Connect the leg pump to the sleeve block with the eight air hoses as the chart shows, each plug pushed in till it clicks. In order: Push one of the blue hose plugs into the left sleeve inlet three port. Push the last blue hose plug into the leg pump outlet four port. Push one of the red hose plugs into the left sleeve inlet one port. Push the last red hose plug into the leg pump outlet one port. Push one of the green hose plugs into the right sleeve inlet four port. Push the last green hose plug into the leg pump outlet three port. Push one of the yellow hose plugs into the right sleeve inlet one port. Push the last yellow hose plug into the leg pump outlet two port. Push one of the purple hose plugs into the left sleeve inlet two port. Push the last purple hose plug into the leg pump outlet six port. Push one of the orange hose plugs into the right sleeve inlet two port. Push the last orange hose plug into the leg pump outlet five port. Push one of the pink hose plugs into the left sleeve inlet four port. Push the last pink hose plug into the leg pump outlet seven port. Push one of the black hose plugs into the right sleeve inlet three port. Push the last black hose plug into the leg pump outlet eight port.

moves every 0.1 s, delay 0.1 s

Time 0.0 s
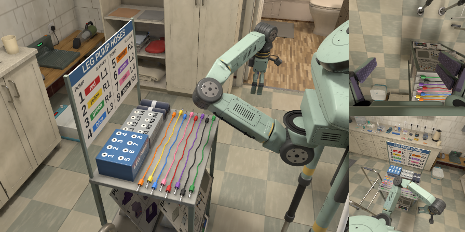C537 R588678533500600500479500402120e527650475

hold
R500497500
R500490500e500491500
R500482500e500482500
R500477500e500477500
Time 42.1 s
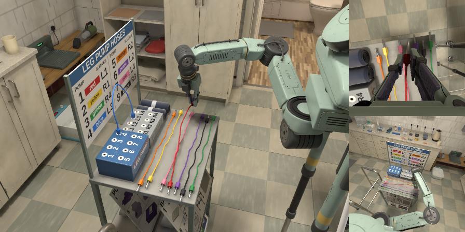C537 R519688524516597519589494455014e597635527

R488472502491510513500e512499500
R488473501492510513500e510499500
R487476499492510513500
R486479497491509513500
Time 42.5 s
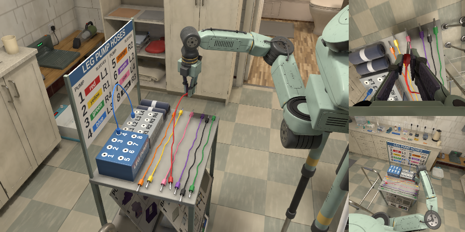C537 R513676524498600505581505442014e602635527

R483484493491510513500
R480490488491510514500
R477497483491510514500e505511504
R475503480491510513500e504511504
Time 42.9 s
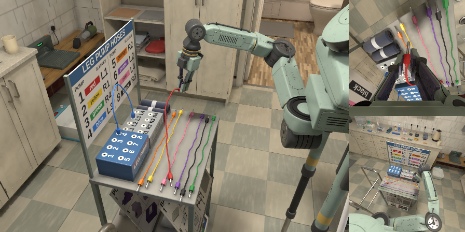C537 R506670520478597494570512429014e605638528

R474505478491510513500
R474505478491510514500
R474505478491510514500
R474505478491510514500e502517505
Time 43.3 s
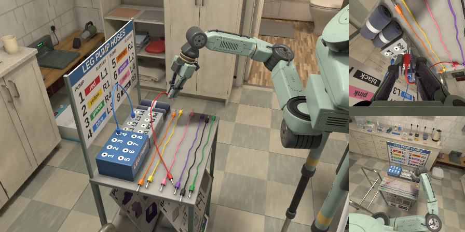C537 R494672511458590487555514418014e605643530

R474505478491509514500e502515504
R474506477491509514500e500513503
R474507477491510513500
R475507478492510513500
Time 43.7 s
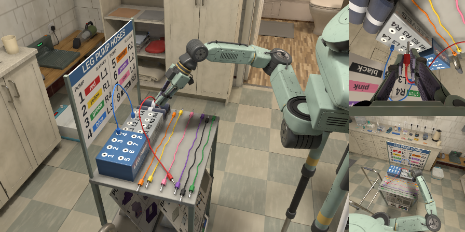C537 R482674501439577484539512409014e605650532

R475509480492510514500
R474512482491510514500
R474515486491509513500
R473517490493508512500e488520502
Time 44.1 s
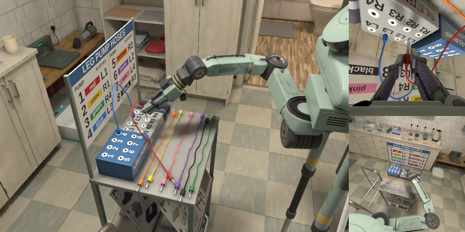C537 R471678493423562485523506403014e603656533

R472517491494507510500e483519501
R472514494496505507500
R473511495498503504500
R476507497
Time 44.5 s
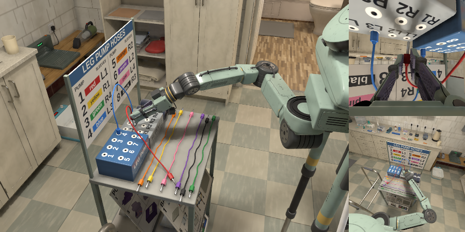C537 R459685490414550488514500401014e595664533

R483503498
R489502498
hold
hold
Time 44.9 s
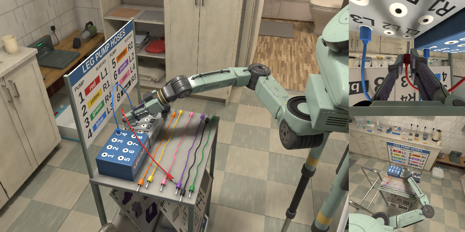C537 R452686489414549488514500401014e588666532

R500500500
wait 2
R500502500503500501500
R501505500505500502500
R501509500505500502500e501502500
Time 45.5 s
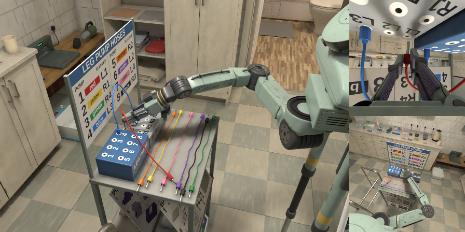C537 R452686489414549489514502401014e587667532

R500510500504500501500
R500507500503500496500
R500504500502501490500
R500502500503502486500
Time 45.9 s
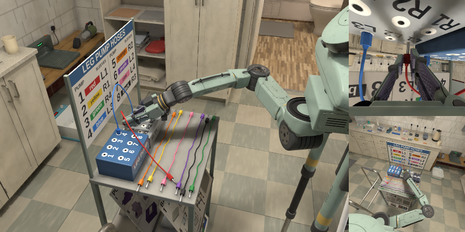C537 R452690489414550492514508401014e587666532

R500501501503502483500
R501500501503502481500e479466489
R501499501503502481500
R500500500503502482500
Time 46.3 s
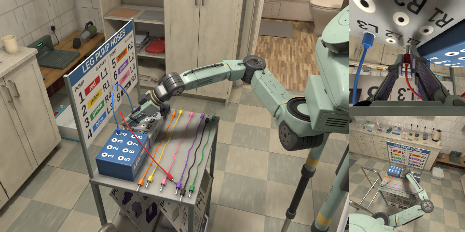C537 R452690489425566495514508401014e579654529

R499501500503502482500
R499501500503502482500
R500501501504502482500e471483480
R499502501504502482500
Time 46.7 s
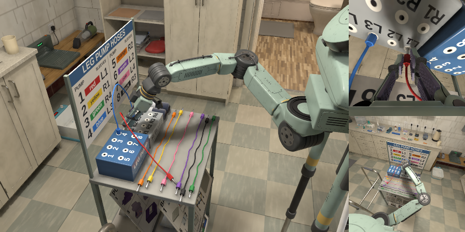C537 R451690489448585500514508401014e567646522

R499503501503502483500
R499507501502502486500
R500511501502501490500
R500516501
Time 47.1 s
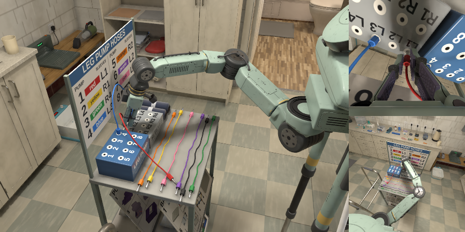C537 R451689489469595504513508401014e555641514

R499520501e496504499
R499519501
R499521501
hold
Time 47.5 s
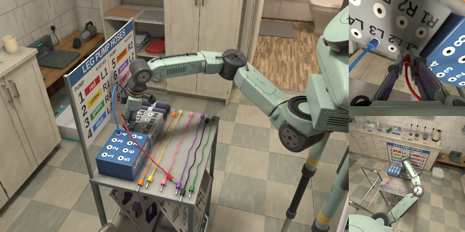C537 R451691489472596505513509401014e554642513

R499512500
hold
hold
R499505500
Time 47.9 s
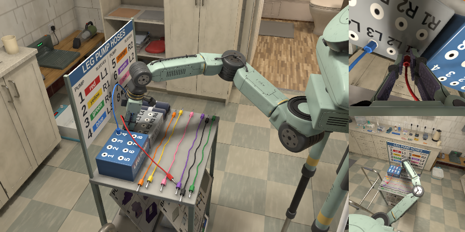C537 R451694489473596505513508401014e554643513

R499501500500500498510
R499501500501500499508
R499500500
R500499500500500500500
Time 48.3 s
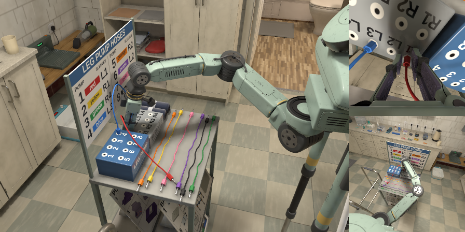C537 R451694489474596505513509401022e553643513

hold
R503498500
R507495501
R514490502500501499500
